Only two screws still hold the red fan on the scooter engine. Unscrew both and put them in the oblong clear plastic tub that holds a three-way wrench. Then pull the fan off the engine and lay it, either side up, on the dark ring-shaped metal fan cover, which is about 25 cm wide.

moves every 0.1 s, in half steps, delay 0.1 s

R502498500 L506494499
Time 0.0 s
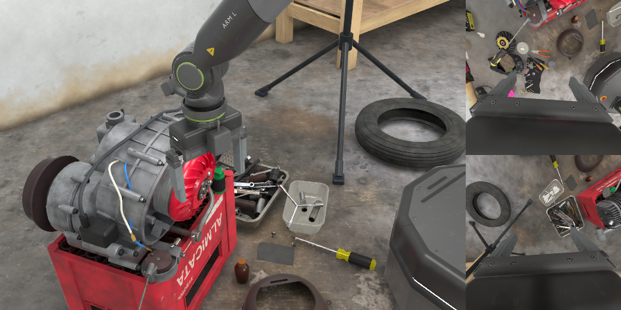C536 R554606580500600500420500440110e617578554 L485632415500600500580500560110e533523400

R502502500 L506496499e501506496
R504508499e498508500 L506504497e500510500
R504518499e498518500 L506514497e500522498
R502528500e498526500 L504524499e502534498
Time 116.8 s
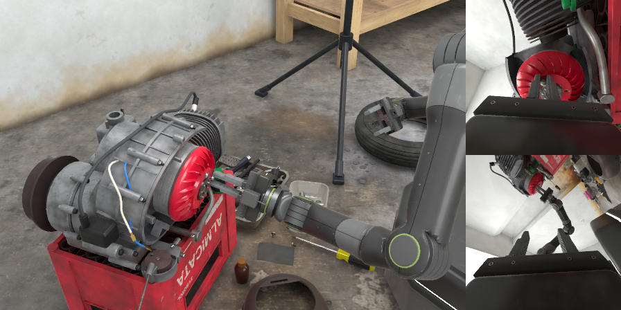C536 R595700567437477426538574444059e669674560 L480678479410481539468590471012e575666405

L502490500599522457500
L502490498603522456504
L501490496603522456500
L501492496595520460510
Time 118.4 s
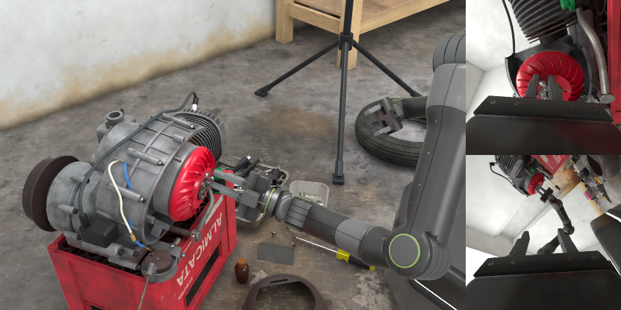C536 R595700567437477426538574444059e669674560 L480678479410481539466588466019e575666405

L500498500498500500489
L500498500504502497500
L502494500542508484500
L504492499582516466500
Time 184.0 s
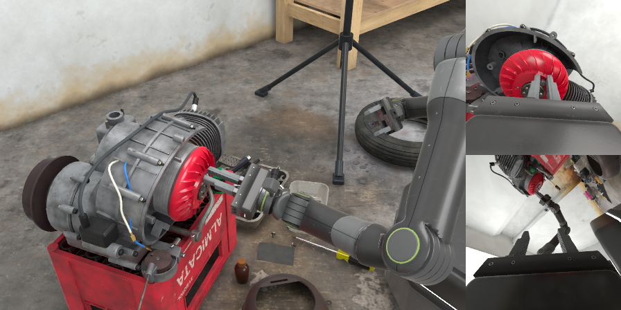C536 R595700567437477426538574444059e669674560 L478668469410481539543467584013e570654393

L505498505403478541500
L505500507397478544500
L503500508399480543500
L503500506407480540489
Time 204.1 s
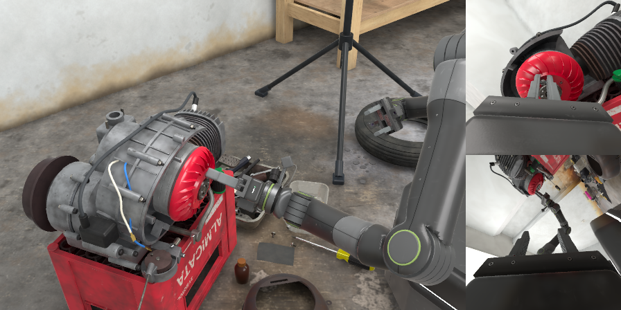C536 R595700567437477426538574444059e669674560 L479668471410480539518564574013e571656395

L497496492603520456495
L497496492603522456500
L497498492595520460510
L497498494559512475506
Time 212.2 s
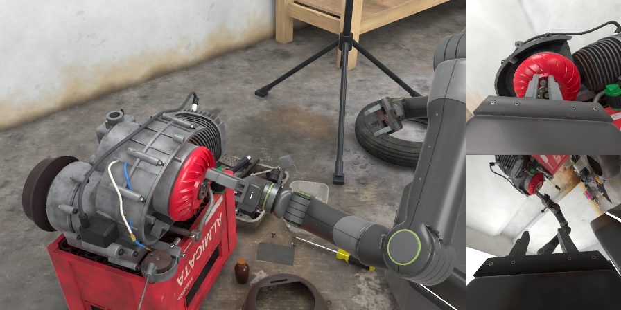C536 R595700567437477426538574444059e669674560 L479668471410480539520560577014e571656395

L502498500483496507500
L500496498538508484500
L499494494582518466495
L499494492599522457500
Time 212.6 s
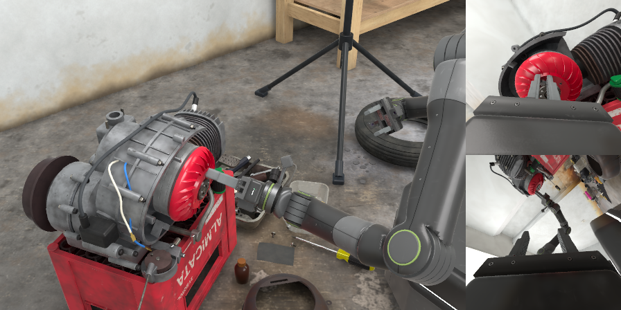C536 R595700567437477426538574444059e669674560 L479668471410480539522557580012e571656395

L499496492601522457500
L497498492603520456500
L497498492595520460510
L499500494557512475506
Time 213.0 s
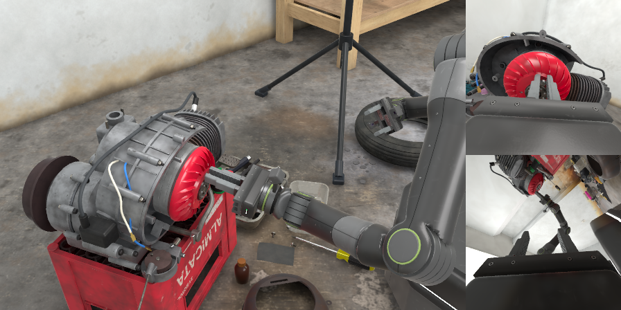C536 R595700567437477426538574444059e669674560 L478668469410481538542477588012e570655394

L500498498512502496500
L503496504460490518500
L503496508420482534500
L505496507403480541500
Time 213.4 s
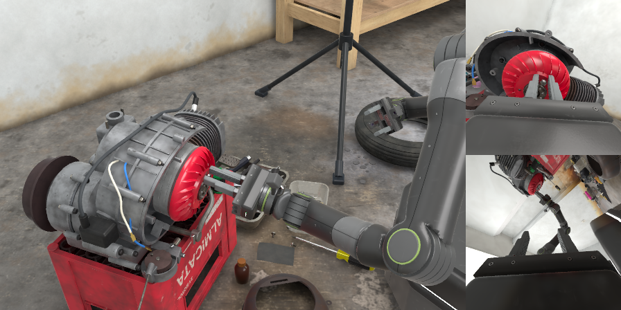C536 R595700567437477426538574444059e669674560 L478668469410481538541483589018e570655394

L505498507399480543500
L503502508399480543500
L503502506407480540489
L503500504441486527500
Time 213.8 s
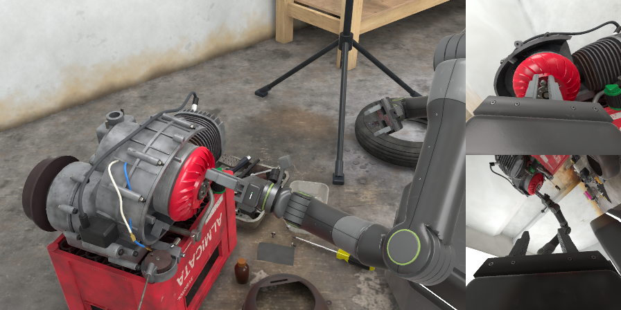C536 R595700567437477426538574444059e669674560 L479668471410481539520560577013e571656395

L502498500483496509500
L502496498538508484500
L501494494582518466500
L501494492599522457500
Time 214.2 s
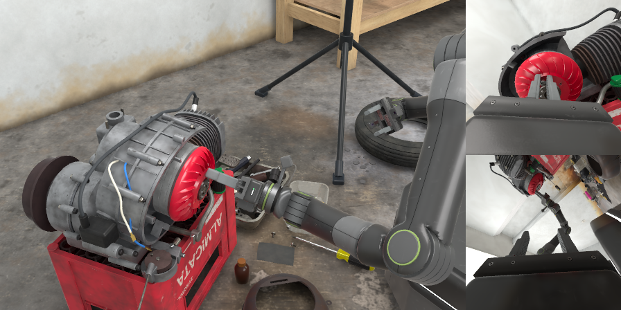C536 R595700567437477426538574444059e669674560 L479668471410480538521557580012e571656395

L499496492603522456500
L499498492603520456504
L499498492595520460510
L499498494559512475507
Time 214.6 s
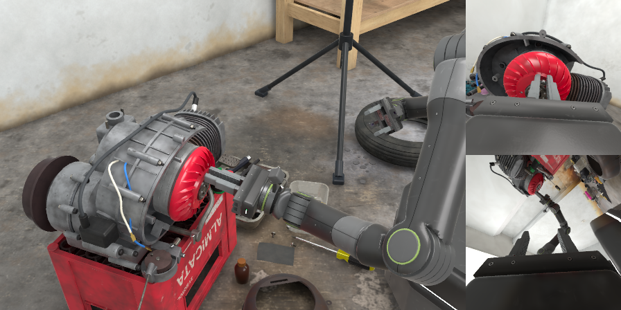C536 R595700567437477426538574444059e669674560 L478668469410481538542478588012e570655394

L502498498512502496500
L502496502458492518500
L503496506420482534500
L505498507403478541500
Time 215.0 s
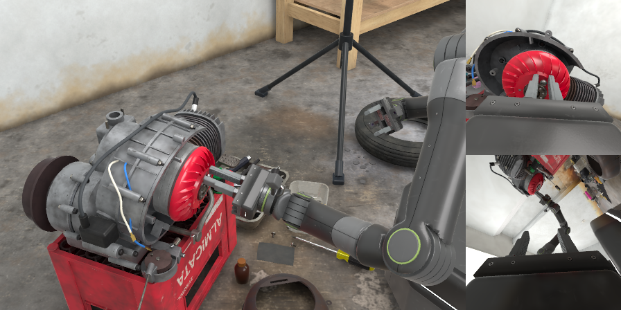C536 R595700567437477426538574444059e669674560 L478668469410481539542484589019e570654393

L505500507399478543500
L503500508399480543500
L503502508407482540500
L503500504443488525500
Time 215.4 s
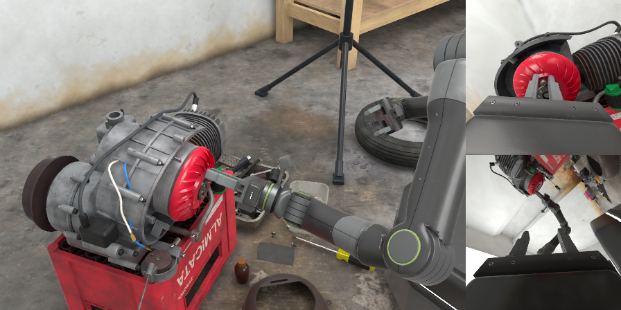C536 R595700567437477426538574444059e669674560 L479668471410480539520560577019e571656395

hold
hold
L502498500500500500500
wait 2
L502498500498500500489
L502498500504500499500
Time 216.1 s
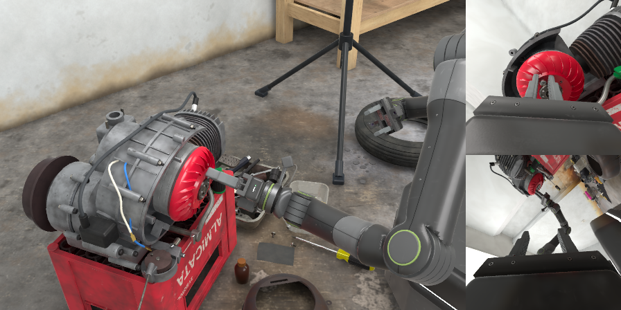C536 R595700567437477426538574444059e669674560 L479669471410480539513574567019e571656395

L500496498540508484500
L499494494580518466500
L499494492599522457500
L497496492603522456500
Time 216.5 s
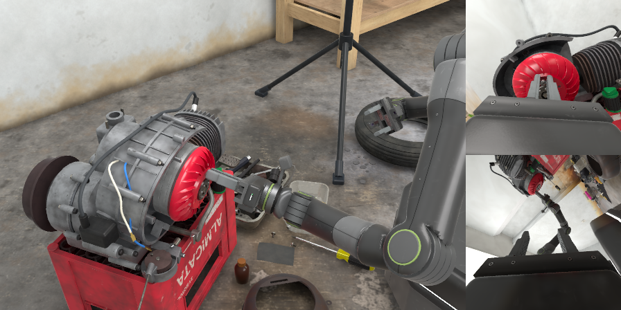C536 R595700567437477426538574444059e669674560 L479668470410480539529539587013e571656394

L497498492603522456495
L497500492595520460510
L497500496557512475506
L500498498511502494500
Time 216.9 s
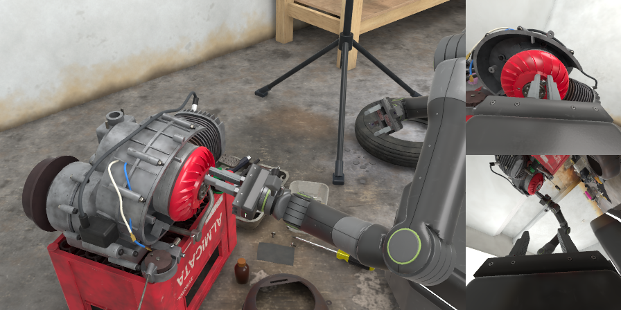C536 R595700567437477426538574444059e669674560 L478668469410481539543463583013e570655393

L502496502460490518500
L505496505420482534500
L505498507403480541500
L503498508399480543500
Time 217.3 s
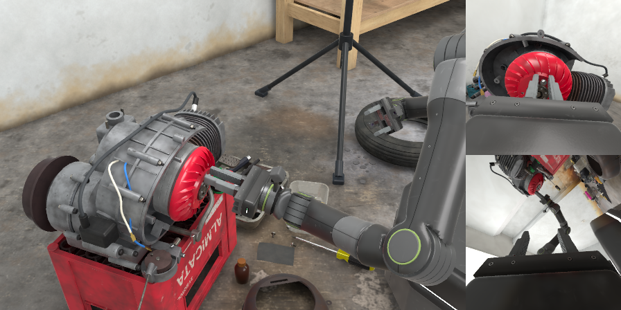C536 R595700567437477426538574444059e669674560 L479668470410481538538503592019e570655394

L503500508399480543500
L503502508407480540489
L503500504441486527500
L502498502483496509500
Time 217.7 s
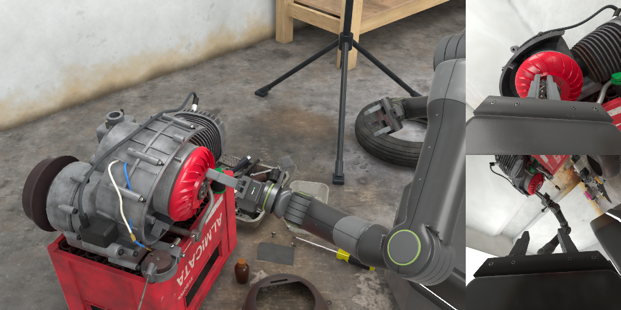C536 R595700567437477426538574444059e669674560 L479669471410480539514571569012e571656395

L502496498538508484500
L501494494582518466495
L499494492599522457504
L499496492601522457500
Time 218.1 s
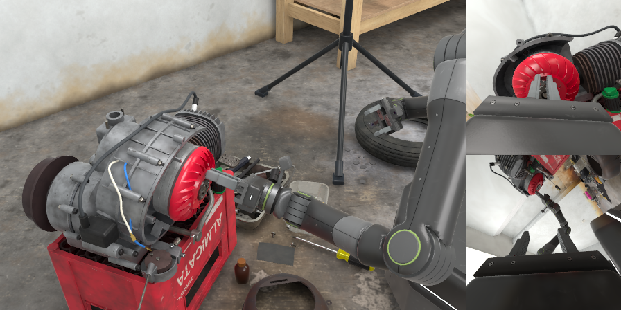C536 R595700567437477426538574444059e669674560 L479668470410480539529539588012e571656395

L499498492603522456500
L499498492595520460510
L499498494557512475507
L500498500512502496500
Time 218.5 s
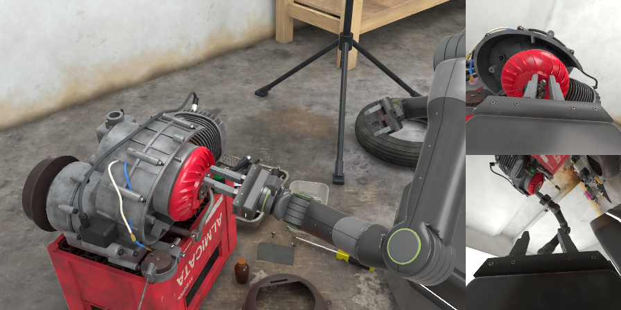C536 R595700567437477426538574444059e669674560 L478668469410481539543464583022e570654393

L503498504460492518500
L503496506420482534500
L505496507403478541500
L505498507399478543500
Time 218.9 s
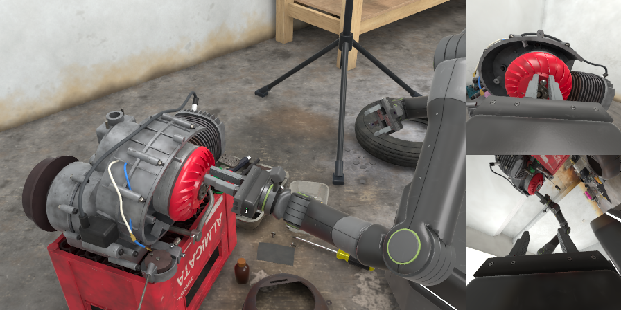C536 R595700567437477426538574444059e669674560 L478668470410481538538503592019e570655394

L503500508399480543500
L503502506407482540489
L503502504441488525500
L502498500485496506500
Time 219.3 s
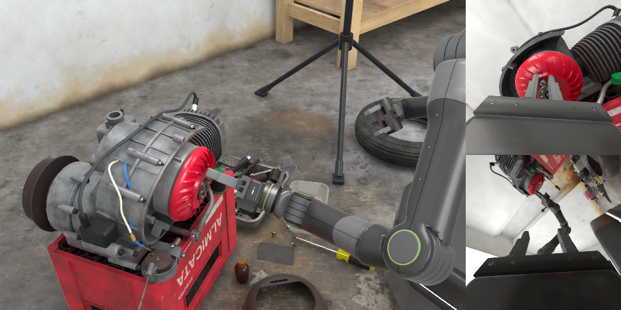C536 R595700567437477426538574444059e669674560 L479669471410480539514571569019e571656395

L502494498538508484500
L499494494580516466500
L499496492599520459500
L499496492603522456500
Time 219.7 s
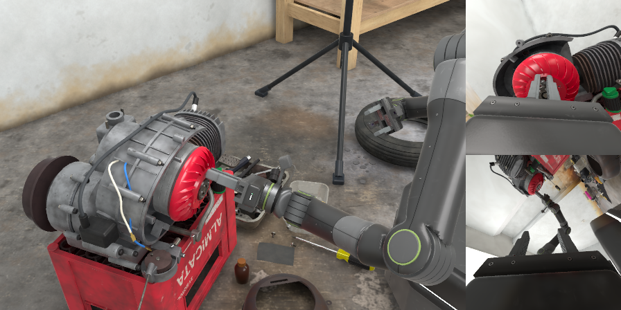C536 R595700567437477426538574444059e669674560 L479668471410481539529539587012e571656394

L497498492603522456495
L497500492595520460510
L499500496557512475507
L500500498511502494500
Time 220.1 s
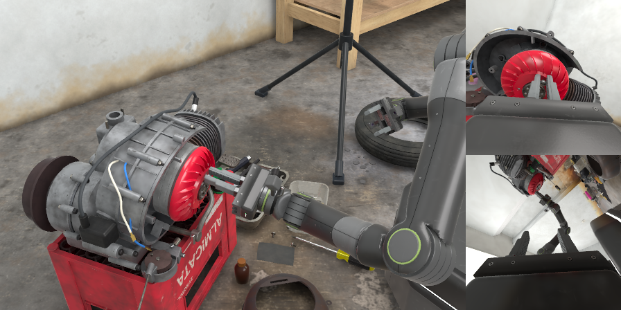C536 R595700567437477426538574444059e669674560 L478668469410481538543464583012e570655393

L502498502460492516500
L503498506420484534500
L505496507403480543500
L505498507399478543500
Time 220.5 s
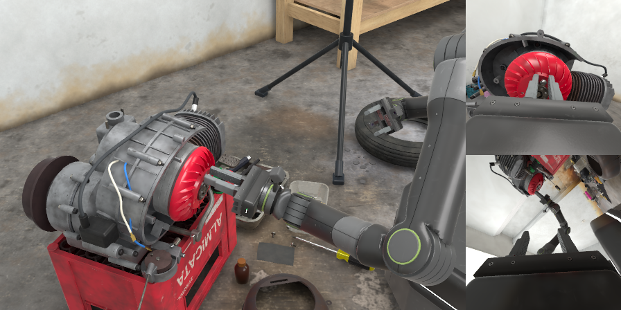C536 R595700567437477426538574444059e669674560 L479668470410481539539503592019e570655394

L503500508399478543500
L503502508407480540489
L503500504441488525500
L502498502483498507500
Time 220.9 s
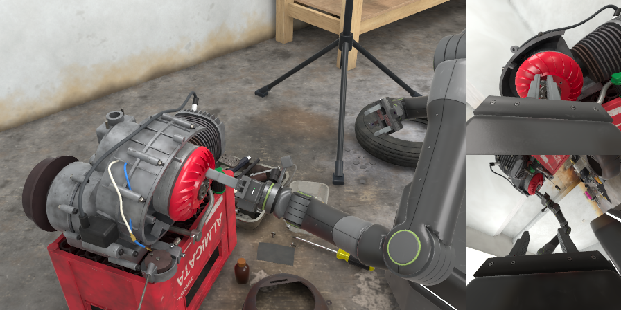C536 R595700567437477426538574444059e669674560 L479668471410480539514571569013e571656395

L502496498536508485500
L501494494582516466495
L499494492601520459500
L499496492603522456500
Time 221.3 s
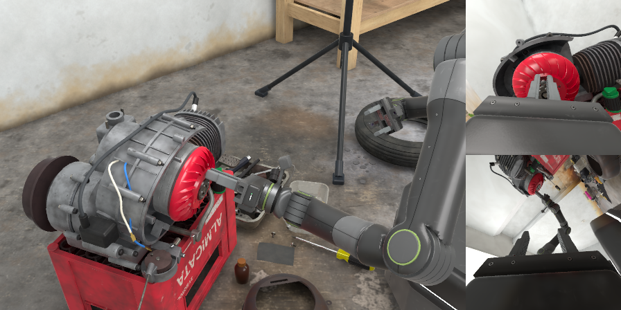C536 R595700567437477426538574444059e669674560 L479668471410481539529539588013e571656394

L499498492603522456500
L499498492595520460510
L499498494557512475506
L502498498512502496500
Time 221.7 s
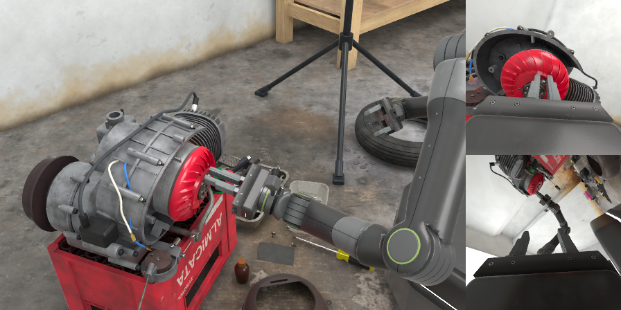C536 R595700567437477426538574444059e669674560 L478668469410481539543463582013e570654393

L502496502460490518500
L503496506420482534500
L505496507401480541500
L505500507399480543500
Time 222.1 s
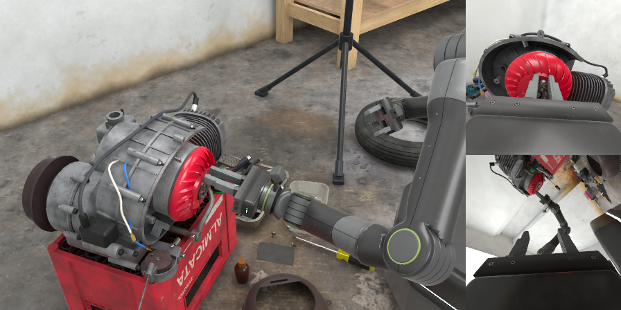C536 R595700567437477426538574444059e669674560 L479668470410481538538503592019e570655394

L503502508399480543500
L503502508407480540500
L503500504443488525500
L502498500481496509500
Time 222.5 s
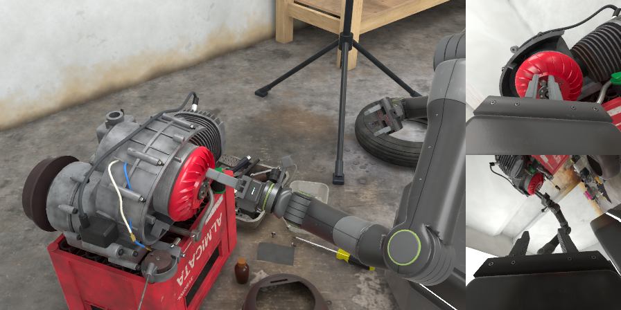C536 R595700567437477426538574444059e669674560 L479669471410481539515571569019e571656395

hold
hold
L502498500498500500489
L502498500504500499500
L500496498540508484500
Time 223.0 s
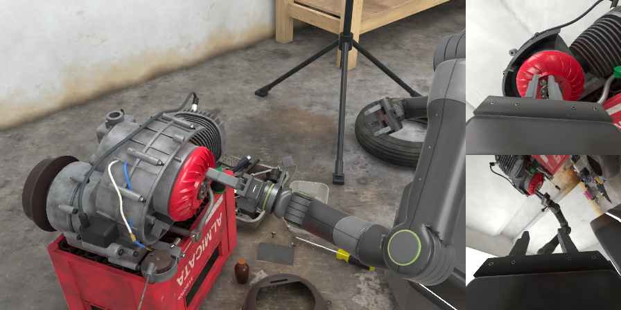C536 R595700567437477426538574444059e669674560 L479669471410481539513574566019e571656395

L499494494580518466500
L499494492599522457500
L499494492603520456500
L499496492603520456500
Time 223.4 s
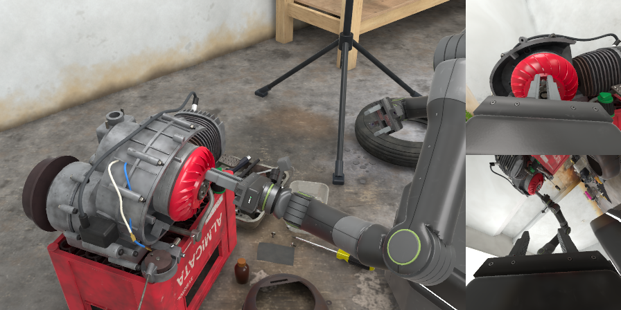C536 R595700567437477426538574444059e669674560 L479668470410481539533529590013e571655394

L499498492595520460506
L499498494559512475500
L500498498512502496500
L502496502458492518500
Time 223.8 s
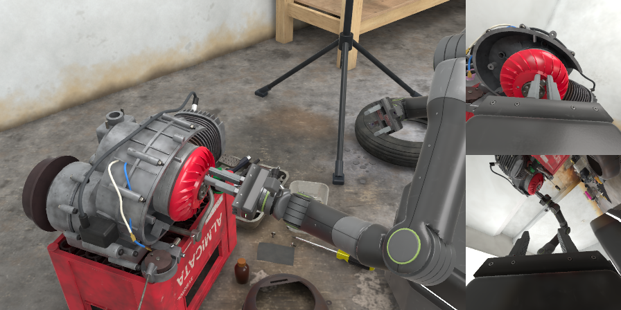C536 R595700567437477426538574444059e669674560 L478668469410481538543461582013e570654393

L505496505420482534500
L505498507403478543500
L503498508399478543500
L503500508399480543500
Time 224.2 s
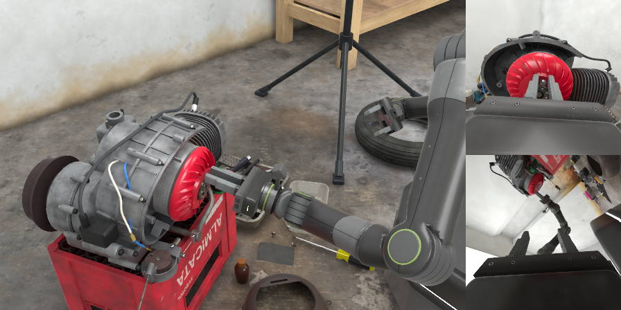C536 R595700567437477426538574444059e669674560 L479668470410480538536514592019e571655394

L503502506407482540489
L503502504441488525500
L502498502485496506500
L502494498538508484500
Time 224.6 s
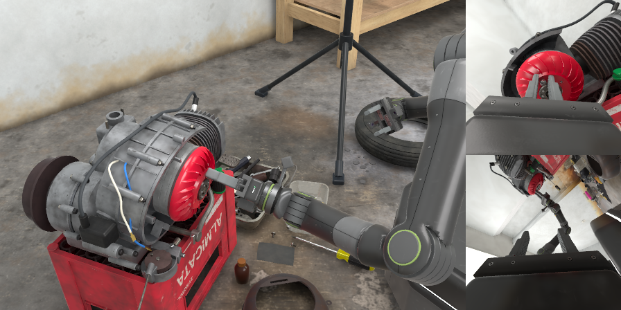C536 R595700567437477426538574444059e669674560 L479669471410480539513573567019e571656395

L499494494580516466500
L499496492599520459500
L499496492603522456500
L497498492603522456495
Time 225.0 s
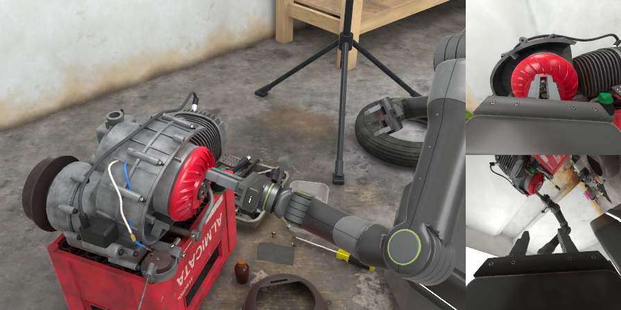C536 R595700567437477426538574444059e669674560 L479668470410480538532529590012e571656394

L497500492595520460510
L499500494557512475507
L500498498511502494500
L502498502460492518500
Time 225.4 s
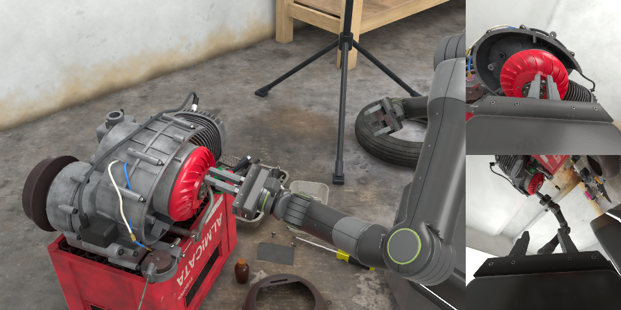C536 R595700567437477426538574444059e669674560 L478668469410481538543461582012e570654393

L505496507420484534500
L505498507403478541500
L503498508399478543500
L503500508399480543500
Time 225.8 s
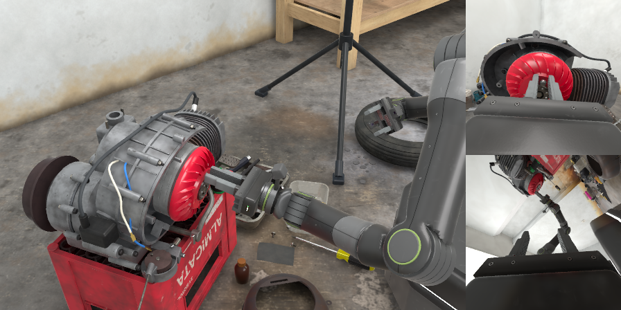C536 R595700567437477426538574444059e669674560 L479668470410481538536513592019e571655394

L503502506407480540489
L503500504441488525500
L502498500483496507500
L502496498536508485500
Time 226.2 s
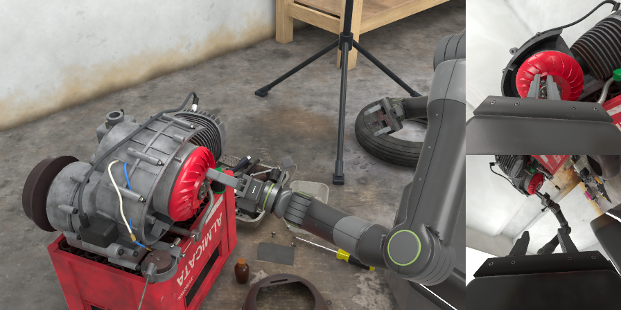C536 R595700567437477426538574444059e669674560 L479669471410481539513573567013e571656395

L501494494582516466495
L499494492601522459500
L499496492603522458500
L499498492601520457500
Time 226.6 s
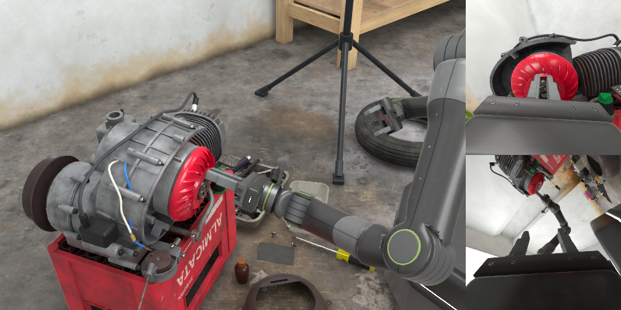C536 R595700567437477426538574444059e669674560 L479668470410480539533529590013e571655394

L497498492595520460510
L499498494559512475506
L500498498511502494500
L502496502458492518500
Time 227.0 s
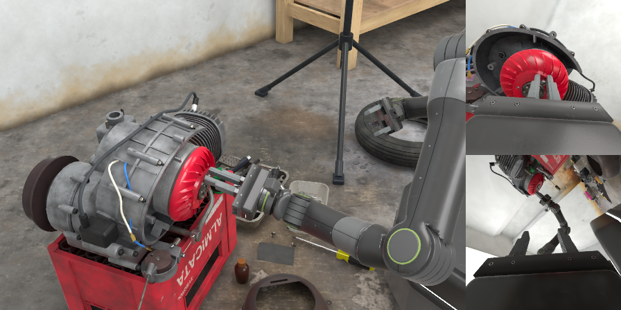C536 R595700567437477426538574444059e669674560 L478668469410481538543461582017e570654393

L505496505420484534500
L505498507403478543500
L503498510399478543500
L503500508399478543500
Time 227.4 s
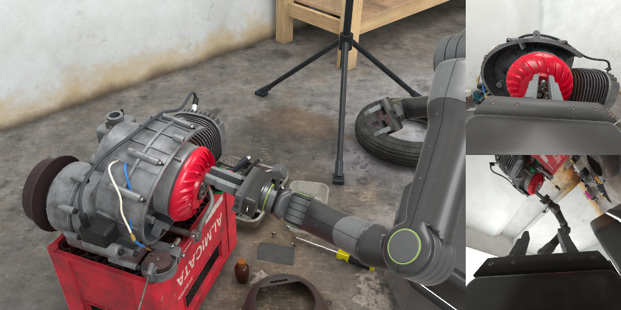C536 R595700567437477426538574444059e669674560 L479668470410480539536514592019e571655394

L503502506407480540489
L503502504441488525500
L502498500483498507500
L501496496538508484500
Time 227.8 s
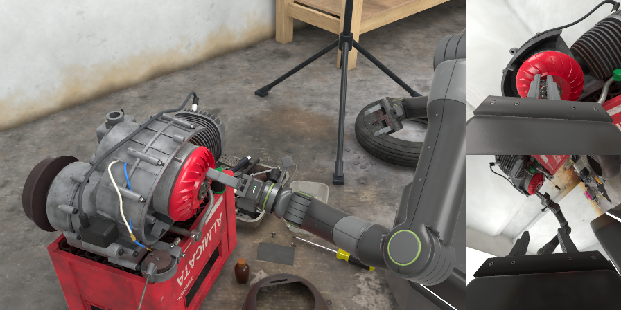C536 R595700567437477426538574444059e669674560 L479668471410480539513573567013e571657395

L499494494582516466495
L499494492599520457500
L499496492603522456500
L499498492603522456500
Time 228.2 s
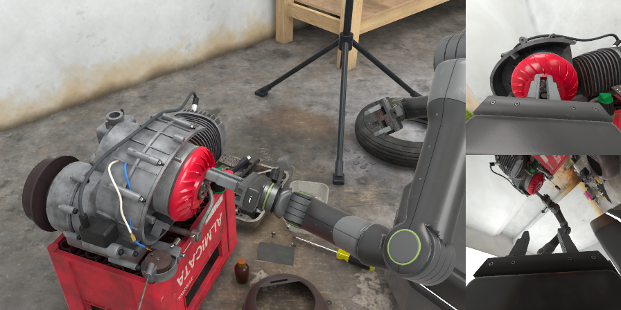C536 R595700567437477426538574444059e669674560 L479668470410481539532529590013e571655394

L497500492595520460510
L499500494557512475506
L500498498512502496500
L502498502460490518500
